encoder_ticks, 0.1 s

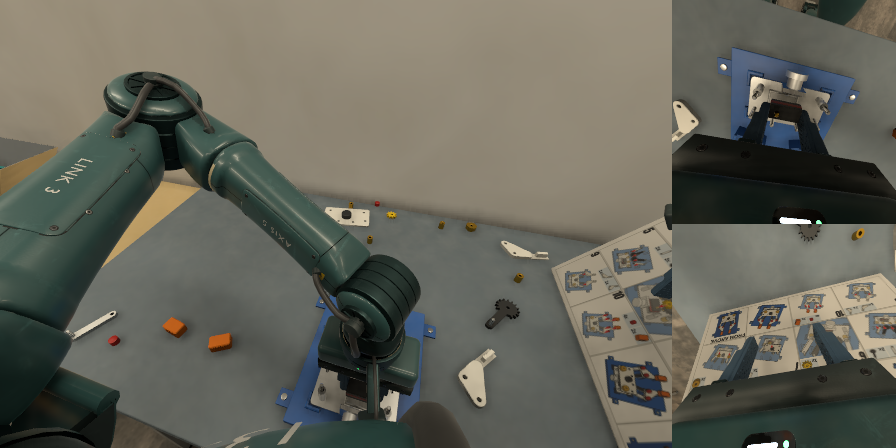R joints 91 69 -82 105 -87 99 -53, 428 -351 169, -1 0 -100, 100 0 -1, 77. L joints 101 17 -111 129 -92 70 -69, 265 33 65, -1 1 -100, 0 100 1, 39. Torso joints 351. Base. Head 17 40. Camera 111 25 488, 73 22 -64, 29 -96 0
3086,2835,1112,3246,1061,3171,1440,77,3197,2242,790,3519,1001,2846,1260,39,351,0,0,2048,2241,2505

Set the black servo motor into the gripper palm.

3086,2835,1112,3246,1061,3171,1440,77,3198,2236,790,3513,999,2848,1255,28,351,0,0,2048,2239,2505
